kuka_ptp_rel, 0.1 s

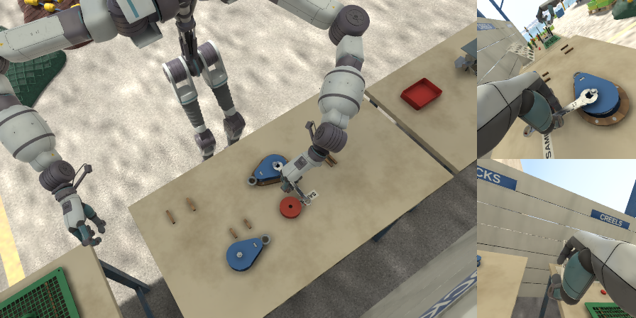R joints 90 105 -109 109 -67 -16 173, 543 -660 173, 62 17 -77, 77 -32 55, 14, tips 25 34 133, 26 83 135, 9 54 93. L joints 82 34 -85 85 103 -52 -51, 696 -2 54, 1 -6 -100, 0 100 -6, 12, tips 21 -38 153, 29 -70 155, 5 -71 154. Torso joints 540. Base. Camera 1106 -381 1227, -45 20 -87, 54 84 -9

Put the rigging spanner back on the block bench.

L: PTP_REL {A1 0.08, A2 -0.26, A3 0.28, A4 -0.74, A5 0.31, A6 -0.43, A7 -0.49}
L: GRIP(0.0)
